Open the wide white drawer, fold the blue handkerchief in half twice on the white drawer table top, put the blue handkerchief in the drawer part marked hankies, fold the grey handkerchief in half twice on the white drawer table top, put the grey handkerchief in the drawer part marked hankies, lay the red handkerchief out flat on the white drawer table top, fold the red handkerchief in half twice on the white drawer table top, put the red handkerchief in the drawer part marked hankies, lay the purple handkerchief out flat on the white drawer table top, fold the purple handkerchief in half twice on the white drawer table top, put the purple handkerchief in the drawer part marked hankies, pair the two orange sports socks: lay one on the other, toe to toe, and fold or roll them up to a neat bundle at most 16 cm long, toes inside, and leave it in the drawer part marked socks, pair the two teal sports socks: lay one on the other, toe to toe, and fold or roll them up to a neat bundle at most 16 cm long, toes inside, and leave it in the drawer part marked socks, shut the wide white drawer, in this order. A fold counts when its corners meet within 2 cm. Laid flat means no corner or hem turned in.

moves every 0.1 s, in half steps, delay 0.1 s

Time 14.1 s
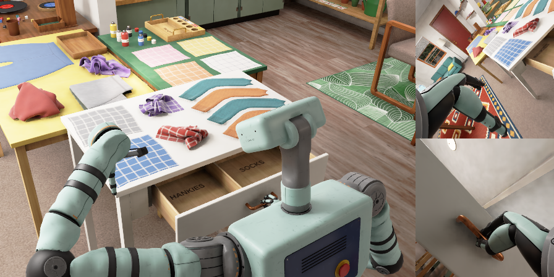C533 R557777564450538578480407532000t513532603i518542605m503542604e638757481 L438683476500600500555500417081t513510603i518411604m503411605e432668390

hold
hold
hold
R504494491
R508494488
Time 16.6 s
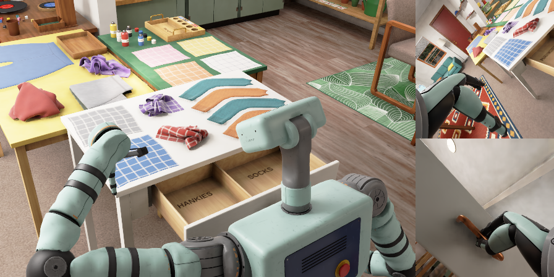C533 R564777552450538578480407532000t513532603i518542605m503542604e646753472 L438683476500600500555500417081t513510603i518411604m503411605e432668390

R510494485
R510496485
R511496483
R511494483
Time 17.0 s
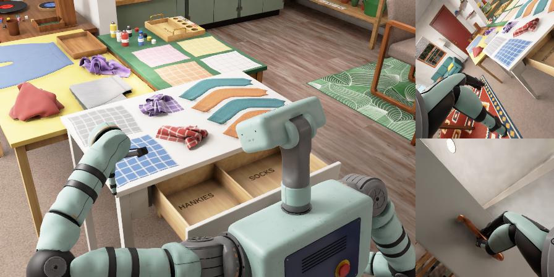C533 R566777550450538578480407532000t513532603i518543605m503542604e647752471 L438683476500600500555500417081t513510603i518411604m503411605e432668390

R510494485
R509496487
R510496485
R511494483
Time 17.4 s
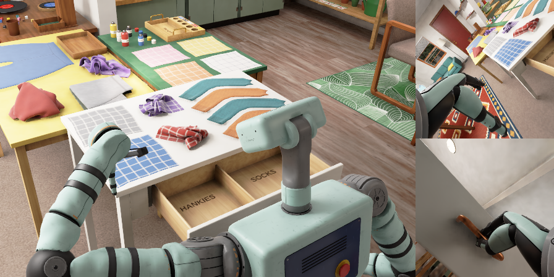C533 R567777548450538578480407532000t513532603i518543605m503542604e649750469 L438683476500600500555500417081t513510603i518411604m503411605e432668390

R510494485
R510496485
R510496485
R510494485
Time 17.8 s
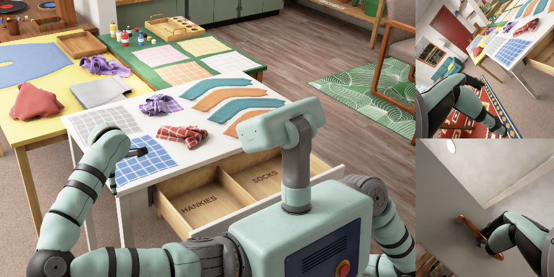C533 R568777546450538578480407532000t513532603i518543605m503542604e650750468 L438683476500600500555500417081t513510603i518411604m503411605e432668390

R510494485
R510496485
R510496485
R510494485
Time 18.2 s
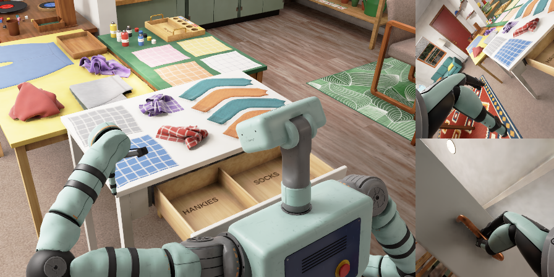C533 R570777543450538578480407532000t513532603i518543605m503542604e651748466 L438683476500600500555500417081t513510603i518411604m503411605e432668390

R510494485
R510496485
R510496485
R510494485
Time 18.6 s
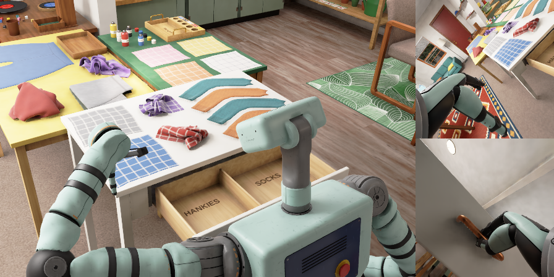C533 R571777542450538578480407532000t513532603i518543605m503542604e652747465 L438683476500600500555500417081t513510603i518411604m503411605e432668390

R510496485
R501496498
R501496498
hold
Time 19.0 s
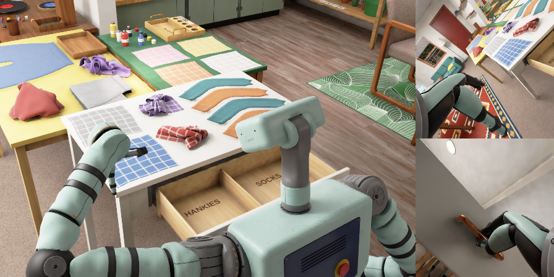C533 R571777541450538578480407532000t513533603i518542605m503541603e652747464 L438683476500600500555500417081t513510603i518411604m503411605e432668390

hold
hold
R501498498
hold
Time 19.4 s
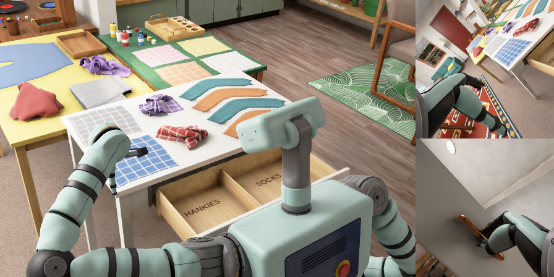C533 R571777541450538578480407532000t513533603i517542605m503541603e652747464 L438683476500600500555500417081t513510603i518411604m503411605e432668390

hold
hold
R501498498
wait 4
Rt502515494i499488495m501497499
Rt500501500i500499500m500499500
Rt500499500i500501500m500501500
Rt500499499i499500499m499502499
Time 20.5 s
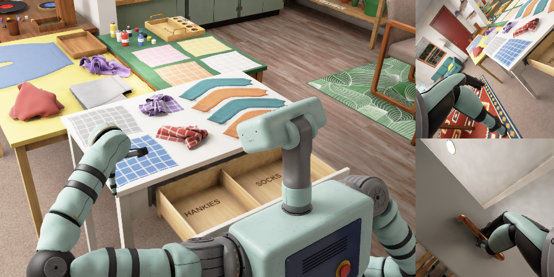C533 R571778541450538578480407532000t512532603i519545606m503541604e652748465 L438683475500600500555500417081t513510603i518411604m503411605e432668390

Rt500499499i500502500m500502499
Rt500498500i499501499m500503500
Rt500492501i500511498m500510501
Rt501484501i500518496m500514501
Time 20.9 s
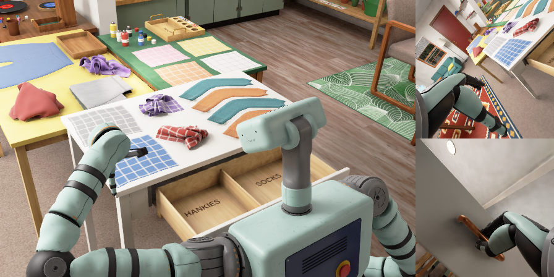C533 R571778541450538578480407532007t512528603i517548607m503546603e652748465 L438683475500600500555500417081t513510603i518411604m503411605e431668390

R502498501t500483501i500521497m500516501
Rt500489500i500513499m500514501
Rt500496500i500505501m501509501
Ri500500501
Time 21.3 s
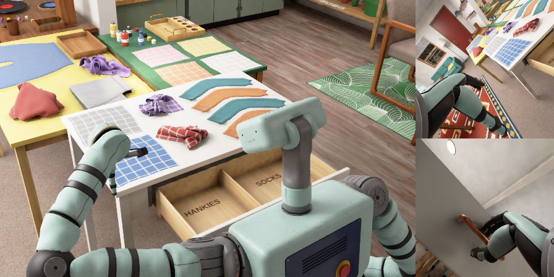C533 R571778541450538578480407532039t512513604i518566604m503563605e652748465 L438683475500600500555500417081t513510603i518411604m503411605e431668390

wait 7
R502498501
hold
R503498499
hold
R502498496
R510492485
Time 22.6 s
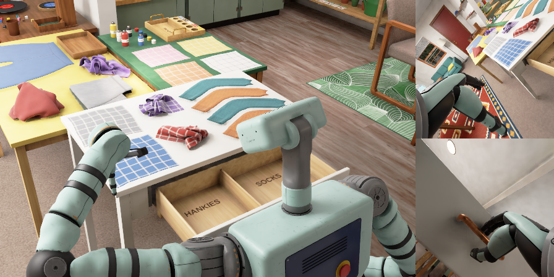C533 R571778542450538578480407532040t513513604i518566605m504565605e652748465 L438683475500600500555500417081t513510603i518411604m503411605e432668390

R519484471
R524482465
R524484465
R521484466
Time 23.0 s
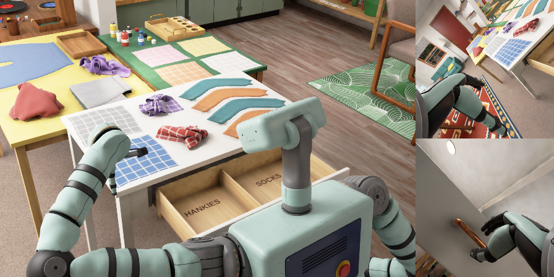C533 R574775536450538578480407532040t513513604i518566605m504565605e655744461 L438683475500600500555500417081t513510603i518411604m503411605e432668390

R520486470
R513490482
R505496494
R501498498
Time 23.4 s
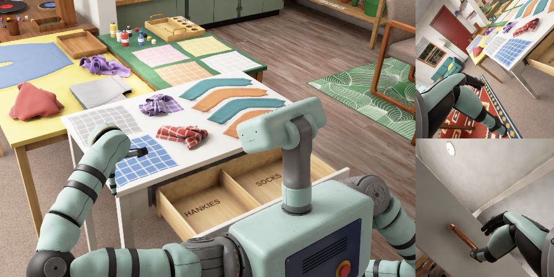C533 R578773530450538578480407532040t513513604i518566605m504565605e658739456 L438683475500600500555500417081t513510603i518411604m503411605e431668390

hold
R501496498
R501488498e497496492 L504486497e504486496
R503474499501500503500e491486482 L504470496502500501500e507468490
R503458499e487474476 L505456494e507456490
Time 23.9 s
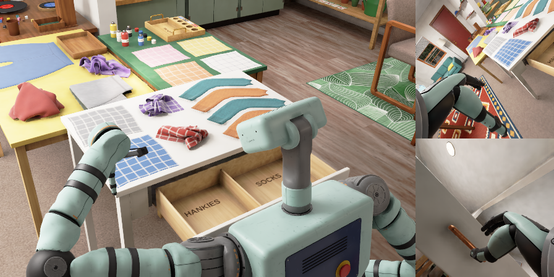C533 R578772530450538578480407532040t513513604i518566605m504565605e658739455 L438682476500600500555500416081t513510603i518411604m503411605e432667390

R501448498e488466474 L504446496e506450496
R501442498e491466473 L502440496e503450504
R502450501e493468479 L502450501e504458502
R502462501e492470485 L501462503e503462499
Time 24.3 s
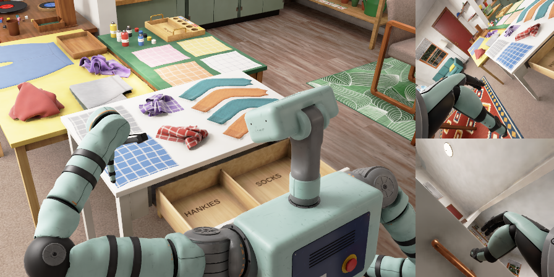C533 R578761530449537578481407531040t513513604i518566605m504565605e656732450 L439670474500600501555501417081t513510603i518411604m503411605e433656389

R500462500e491468487 L502462501e504458497
R501456498e492466485 L500458500e504454497
R504458497e491466482 L500458500e505454498
R503466499e489470486 L502464501500500500500e504456497
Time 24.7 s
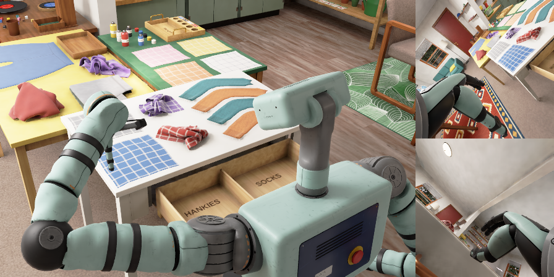C533 R578752530449537578481407531040t513513604i518566605m504565605e654725446 L438662475500600500555500417081t513510603i518411604m503411605e434647389

R501480498498500499500e487478489 L502480501e504466496
Re491490491 L501494503e502484496
hold
hold
